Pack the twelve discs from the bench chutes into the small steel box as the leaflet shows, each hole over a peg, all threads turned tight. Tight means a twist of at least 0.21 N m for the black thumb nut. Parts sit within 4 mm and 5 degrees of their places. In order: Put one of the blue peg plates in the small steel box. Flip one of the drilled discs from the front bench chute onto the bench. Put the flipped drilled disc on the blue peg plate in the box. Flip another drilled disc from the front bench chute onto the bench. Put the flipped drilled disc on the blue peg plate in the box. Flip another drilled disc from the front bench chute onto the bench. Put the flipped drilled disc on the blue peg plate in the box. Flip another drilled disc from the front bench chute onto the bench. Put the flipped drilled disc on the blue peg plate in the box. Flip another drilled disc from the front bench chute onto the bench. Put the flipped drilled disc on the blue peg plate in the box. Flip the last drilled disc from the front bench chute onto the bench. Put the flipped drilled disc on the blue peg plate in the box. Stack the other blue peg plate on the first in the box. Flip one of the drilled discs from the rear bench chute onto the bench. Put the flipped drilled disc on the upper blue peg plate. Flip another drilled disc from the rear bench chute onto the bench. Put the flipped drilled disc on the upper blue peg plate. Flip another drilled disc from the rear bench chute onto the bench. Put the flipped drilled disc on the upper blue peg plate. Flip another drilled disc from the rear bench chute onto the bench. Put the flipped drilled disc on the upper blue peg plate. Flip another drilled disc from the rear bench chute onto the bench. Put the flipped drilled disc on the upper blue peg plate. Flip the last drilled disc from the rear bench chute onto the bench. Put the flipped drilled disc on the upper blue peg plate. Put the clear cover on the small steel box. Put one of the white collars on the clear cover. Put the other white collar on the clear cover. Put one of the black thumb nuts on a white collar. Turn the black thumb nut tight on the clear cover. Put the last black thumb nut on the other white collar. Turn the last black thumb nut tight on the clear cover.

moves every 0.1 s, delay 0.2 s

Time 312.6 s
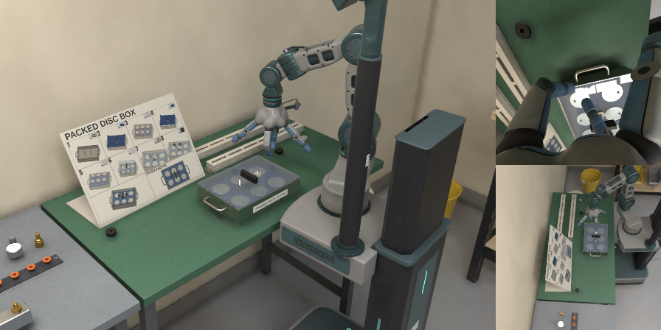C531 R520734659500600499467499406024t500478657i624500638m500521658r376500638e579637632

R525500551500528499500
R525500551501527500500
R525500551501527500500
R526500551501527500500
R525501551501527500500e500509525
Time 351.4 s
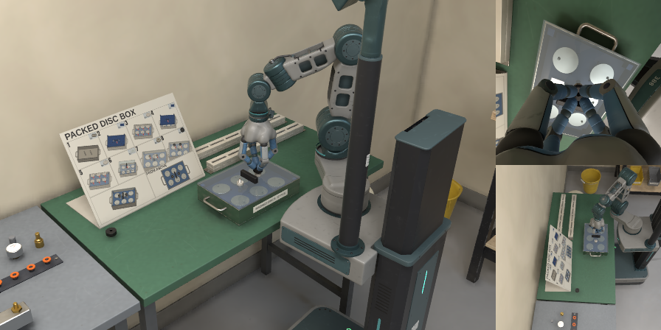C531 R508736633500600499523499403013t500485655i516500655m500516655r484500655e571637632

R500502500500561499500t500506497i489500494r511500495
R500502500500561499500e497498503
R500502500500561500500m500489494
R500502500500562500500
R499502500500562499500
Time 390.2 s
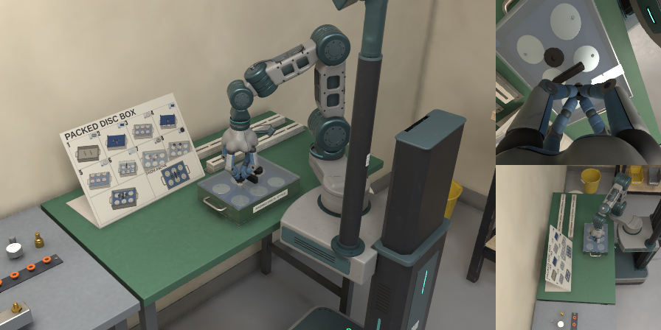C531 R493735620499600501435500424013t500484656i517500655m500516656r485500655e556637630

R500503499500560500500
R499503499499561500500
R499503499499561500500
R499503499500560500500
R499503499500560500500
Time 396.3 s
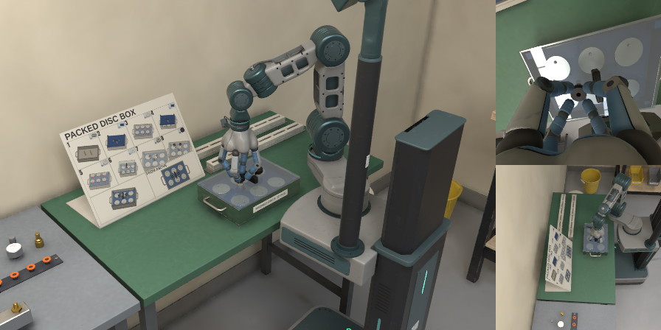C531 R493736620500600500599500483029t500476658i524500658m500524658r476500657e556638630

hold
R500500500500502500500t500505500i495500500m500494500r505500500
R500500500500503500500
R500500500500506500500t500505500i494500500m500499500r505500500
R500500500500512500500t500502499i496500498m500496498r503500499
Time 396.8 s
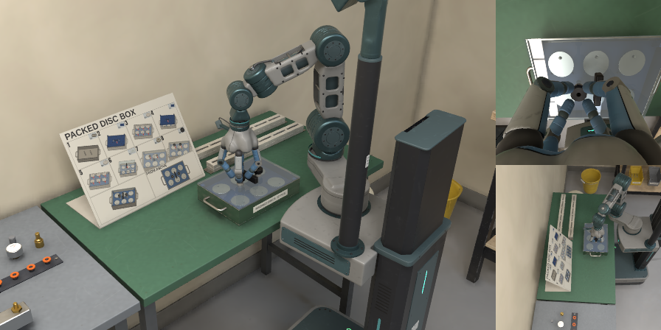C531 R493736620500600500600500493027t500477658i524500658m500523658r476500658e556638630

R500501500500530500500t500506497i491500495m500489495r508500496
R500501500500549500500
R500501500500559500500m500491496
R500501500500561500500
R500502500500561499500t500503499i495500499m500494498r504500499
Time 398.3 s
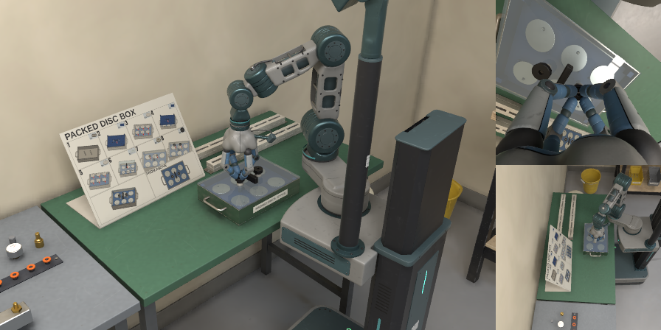C531 R493736620500600500405500470013t500484655i516500656m500516656r484500655e557637630

R499503500500561499500
R499503500500561500500
R499503500500561501500
R499503500500561500500
R499503500500561500500
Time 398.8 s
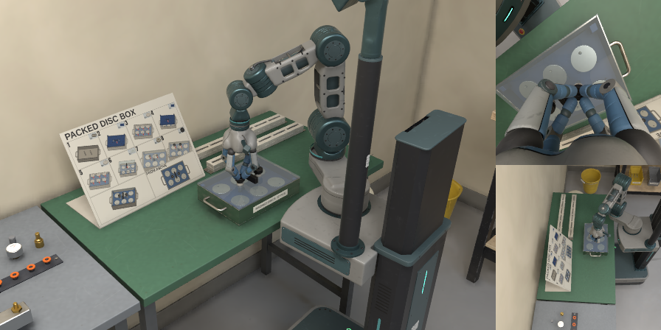C531 R493736620500600500423500564013t500484655i516500656m500516656r484500655e556637630

R499503500500561500500
R499503500500561500500
R499503500500561500500
R500503500500561500500
R500503500500561500500
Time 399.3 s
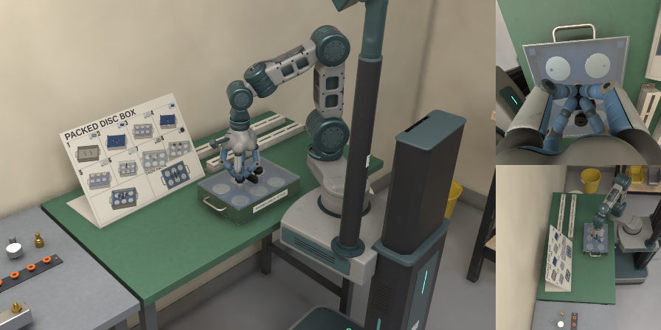C531 R493736620500600500523500597013t500484655i516500656m500516656r484500655e556637630

R500503500500557500500
R500503500500536500500
hold
R500503500500502500500
hold
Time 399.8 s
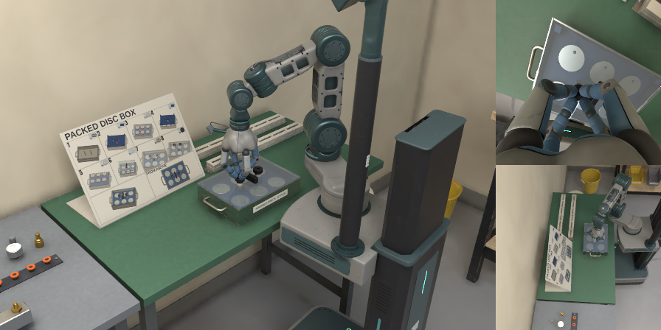C531 R493736620500600500593500536013t500484655i516500656m500516656r484500655e556637630

hold
R500500500500500500500
hold
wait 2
R500501500500496500500i489500494
R500502500500490500500t500503498i492500496m500492496r507500496
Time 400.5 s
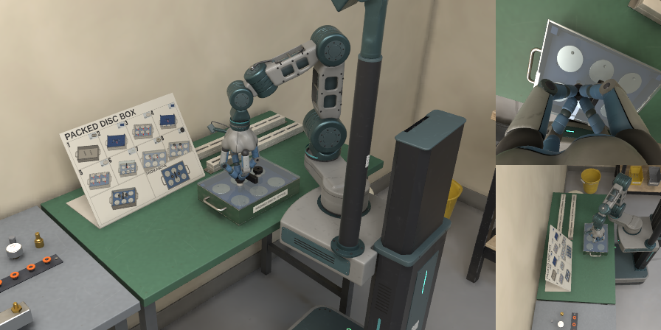C531 R493736620500600500594500534013t500484655i516500656m500516656r484500655e557637630

R500502500500481500500t500498500i500500499m500500499r500500499
R500501500500471500500t500493502i506500501m500506501r493500502
R500501500500458500500t500492502i508500502m500508502r492500502
R499501500500448500500t500493502i509500502m500509502r492500502
R500500500500443500500t500497501i504500501m500507502r496500501
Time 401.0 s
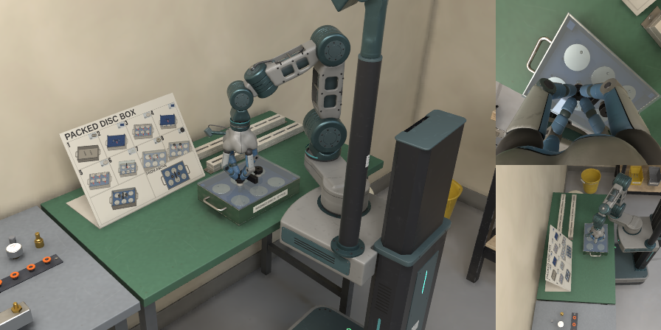C531 R493736620500600500571500570022t500478657i520500656m500520656r480500656e556637630

R500500500500441500500m500502501
R500500500500441499500
R500500500500441499500t500501500m500499500
R500500500500441500500
R500500500500442500500
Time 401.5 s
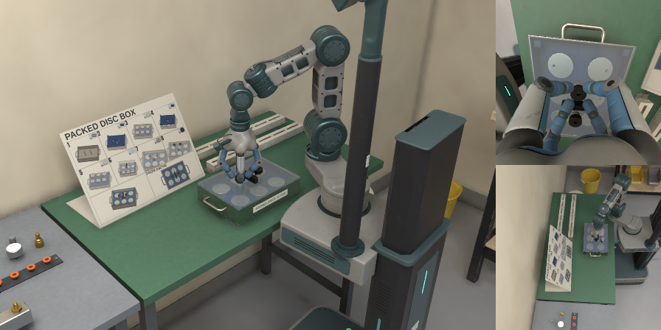C531 R493736620500600500474500596030t500476658i524500657m500525658r476500657e556637630

R500500500500442500500
R499500500500441500500
R500500500500441500500
R500500500500442500500
R500500500500442500500
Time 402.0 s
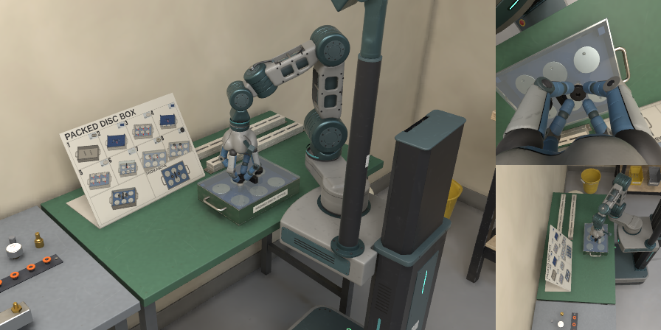C531 R493736620500600500406500533030t500476658i524500657m500525658r476500657e556637630

R500500500500441500500
R500500500500441500500
R500500500501441500500
R500500500501442500500
R500500500500442500500
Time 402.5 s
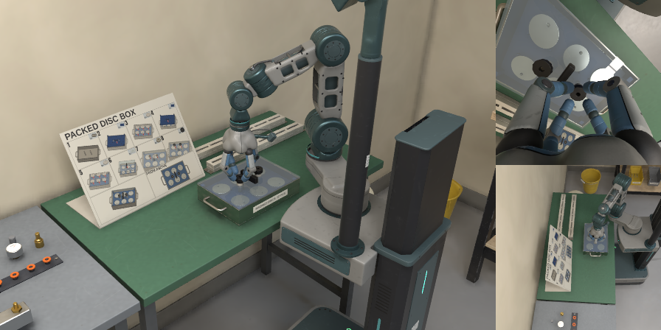C531 R493736620500600500426500433030t500476658i524500657m500525658r476500657e556637630

R500500500500442500500
R500500500500441500500
R500500500500441500500
R500500500500442500500
R500500500500442500500
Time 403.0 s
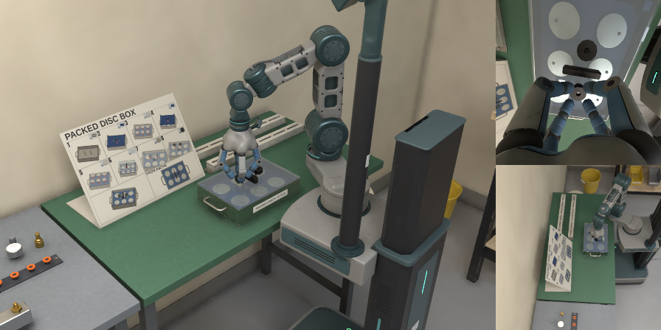C531 R493736620500600500524500403030t500476658i524500657m500525658r476500657e556637630

R500501500500441501500
R500501500500441501500
R501500500501445500500
R500500500501465500500
R500500500500487500500
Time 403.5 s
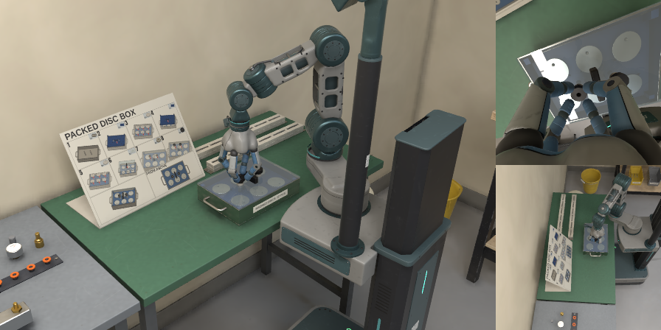C531 R493736620500600500597500474030t500476658i524500657m500525658r476500657e556637630

hold
hold
R500500500500502500500t500506499i496500500m500494499r504500500
R500500500500504500500t500506499
R500500500500506500500t500501500i496500500m500494500r505500500
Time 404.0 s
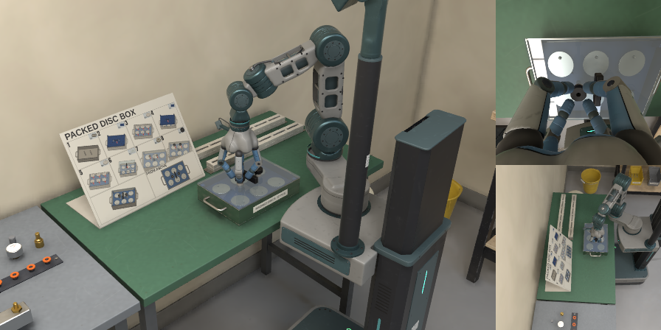C531 R493736620500600500600500494029t500476658i524500657m500525658r476500657e556637630

R500500500500512500500t500501499i499500499m500498499r501500499
R500500500500530500500t500505498i493500497m500492496r506500497
R500501500500549500500t500506498m500492496r507500497
R500501500500559500500t500505498
R500501500500561500500i495500498
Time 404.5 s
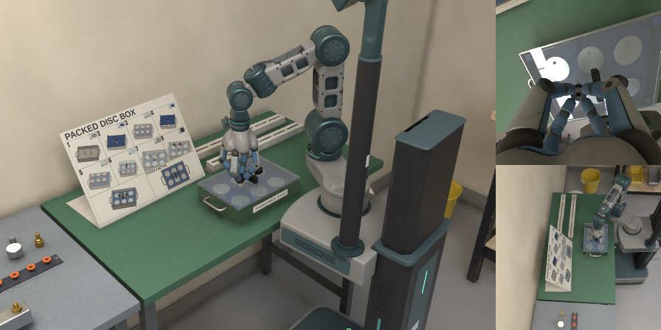C531 R493736620500600500592500462020t500481657i520500656m500520657r481500656e556637630

R500502500500561500500t500504499i494500498m500494498r505500498
R500503500500561500500t500503499i495500498m500494498r504500498
R500503500500561500500t500504498i494500497m500493497r506500497
R500503500500561499500i493500496m500492496r507500496
R500503500499561499500t500505498i492500496m500491496r508500496
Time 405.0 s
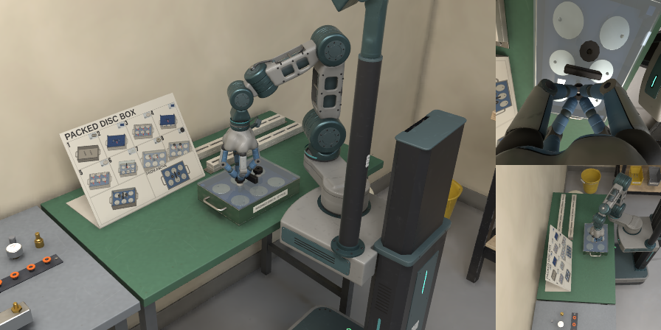C531 R493736620499600500507500400013t500484656i517500655m500516656r484500655e557637630

R500503500500560500500t500506497i490500495m500490495r509500495
R500503500500560500500
R500503500500561500500e498501503
R500503500499561500500
R500503500499561500500
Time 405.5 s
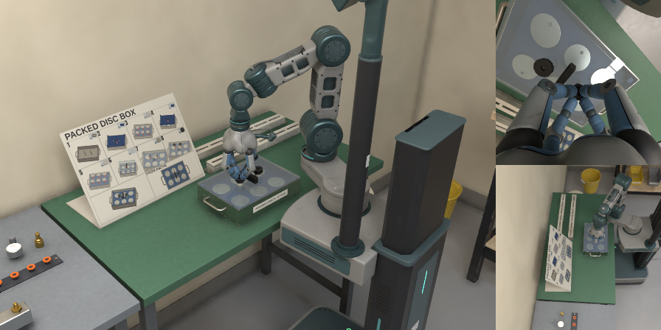C531 R493736620500600500414500449013t500484655i517500655m500516655r484500655e556637629

R500503499500561499500
R500503499500561500500
R500503499500561500500
R499503499500560500500
R499503500500560500500
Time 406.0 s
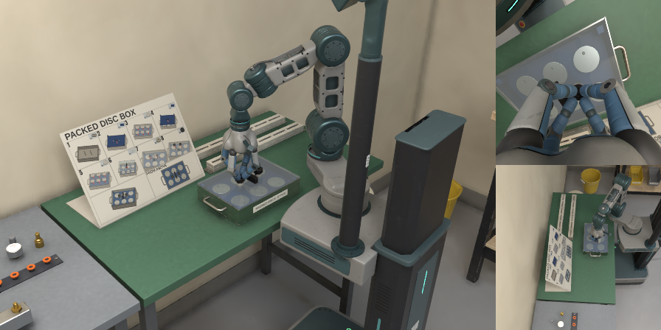C531 R493736620500600500423500564013t500484655i517500655m500516655r484500655e556637630

R499503500500561501500
R499503500500561500500
R499503500499561500500
R499503500500561500500
R499503500500561501500
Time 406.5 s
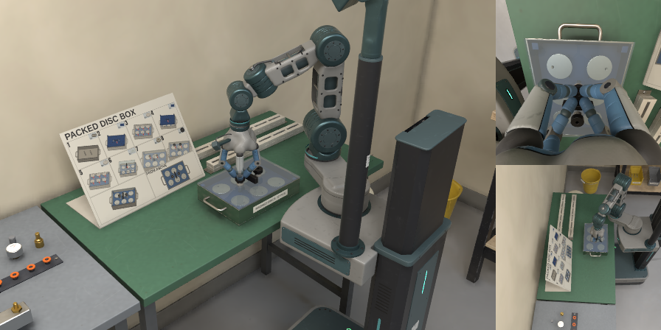C531 R493736620500600500512500599013t500484655i517500655m500516655r484500655e556637630

R499503500500561500500
R499503500500557500500
R499503500500536500500
hold
R499503500500502500500
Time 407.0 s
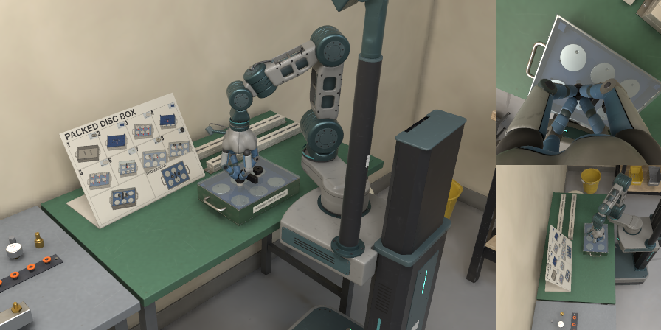C531 R493736620500600500593500536013t500484655i517500655m500516655r484500655e556637629

hold
hold
R500500500500500500500
hold
hold
hold
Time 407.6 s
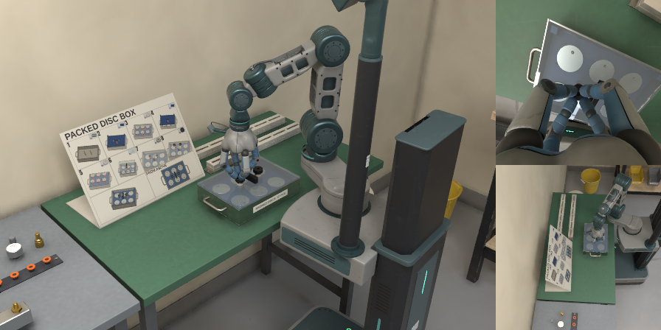C531 R493736620500600500594500533013t500484655i517500655m500516655r484500655e556637629

R499501500500496500500
R499502500500490500500t500504498i493500496m500493496r507500496
R499501500500481501500t500498501i500500499m500500499r499500500
R500501500500471501500t500493502i506500502m500507502r493500502
R500501500500458500500t500492502i508500502m500508502r492500502
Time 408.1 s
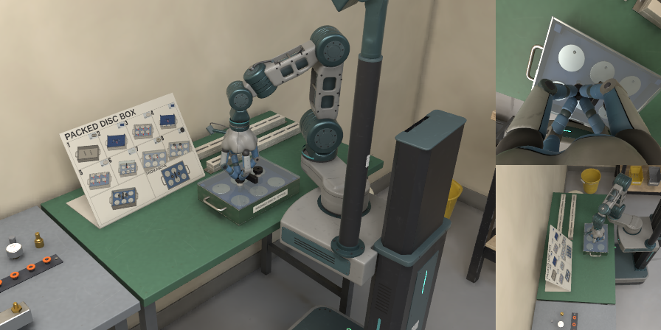C531 R493736620500600500589500547013t500484655i517500655m500516655r484500655e556637629

R500501500500447500500t500492502m500509502r493500502
R499500500500443500500t500497501m500505502
R500500500500442500500i501500501m500501501
R500500500500441500500
R500500500500441500500t500501500
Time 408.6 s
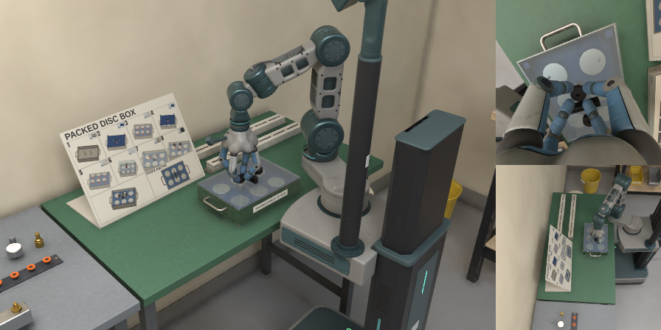C531 R493736620500600500517500599031t500475658i524500657m500525658r476500657e556637630

R500500500500441500500
R500500500500442500500
R500500500500442500500
R500500500500441500500
R500500500500441500500
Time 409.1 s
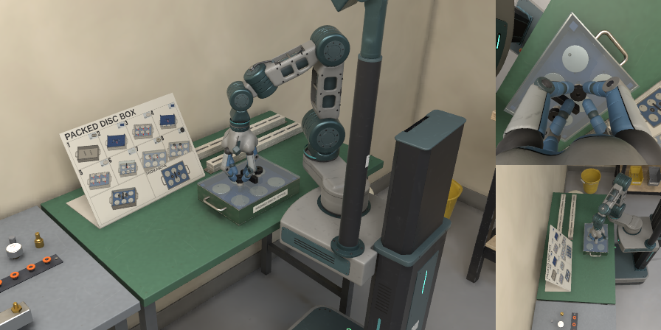C531 R493736620500600500428500570029t500476658i524500658m500524658r476500657e556637630

R500500500500442500500
R500500500501442500500
R500500500501441500500
R500500500500441500500
R500500500500442500500
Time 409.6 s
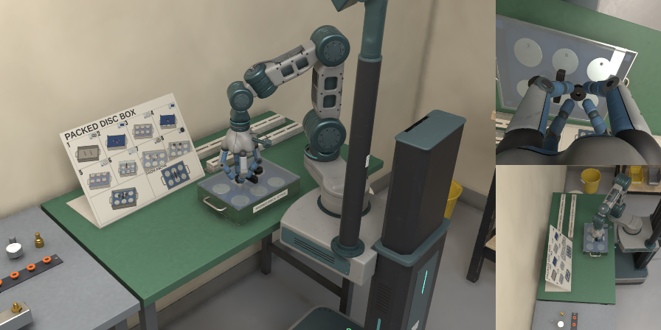C531 R493736620500600500408500460029t500476658i524500658m500524658r476500657e556637630

R500500500500442500500
R500500500500441500500
R500500500501441500500
R500500500501441500500
R500500500500442500500
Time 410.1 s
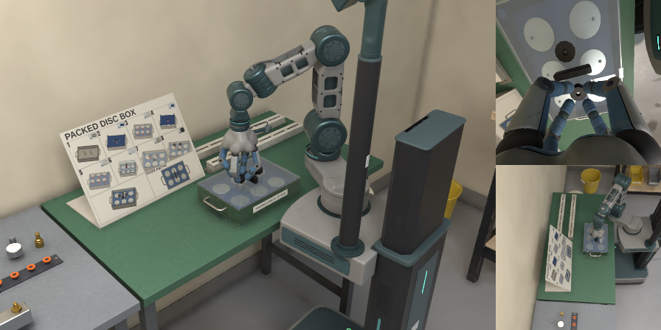C531 R493736620500600500481500402029t500476658i524500658m500524658r476500657e556637630

R500500500500442500500
R500500500500442500500
R500501500500441500500
R500501500500441500500
R500500500500445501500
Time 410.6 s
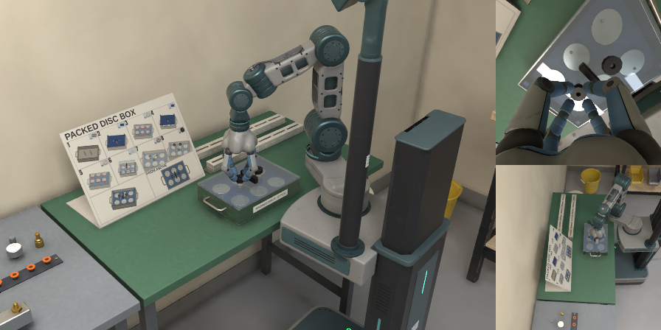C531 R493736620500600500577500436029t500476658i524500658m500524658r476500657e556637630

R500500500500465501500
R500500500500487500500
hold
hold
R500500500500502500500t500506500i494500500m500494500r504500501
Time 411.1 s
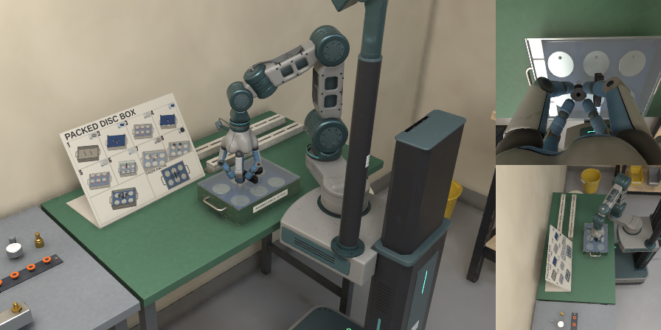C531 R493737620500600500600500495029t500476658i524500658m500524658r476500657e556637630

R500500500500504500500
R500500500500506500500t500501499i499500499m500499499r505500500
R500500500500512500500t500504498i494500497m500493497r505500498
R500501500500530500500t500507497i490500495m500489495r508500496
R500501500500549500500m500490496r507500496
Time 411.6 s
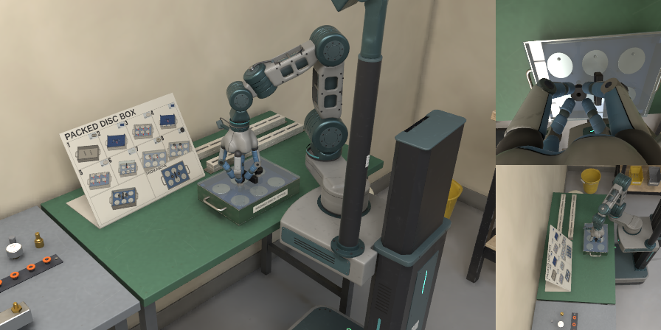C531 R493736620500600500599500488026t500478658i523500658m500523658r478500658e556637630

R500501500500558500500t500504498i493500497
R500502500500560500500t500504498i494500498m500493497r505500498
R500503500500561500500i494500498m500494498
R500503500500561500500t500503499i493500497m500493497r505500498
R500503500500561500500t500504498i492500496m500492496r506500497
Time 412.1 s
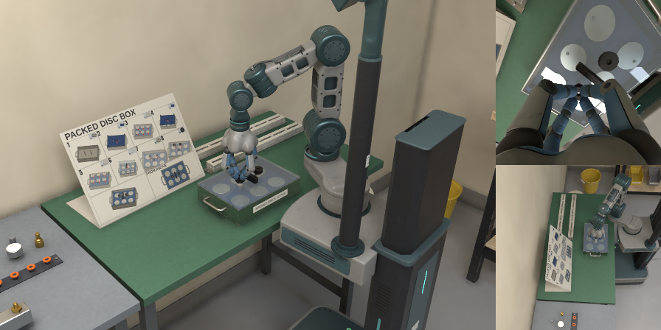C531 R493736620499600500551500414013t500484655i517500655m500516656r485500655e556637630

R500503500500561500500t500505498i491500496m500491496r507500497
R500503500499561500500i489500495m500489495r508500496
R500503499499560500500t500506497i488500494m500488494r509500495
R500503499500560499500t500507496i487500493m500487493r511500494e497500503
R500503499500561499500t500508496i486500493m500486492r512500493
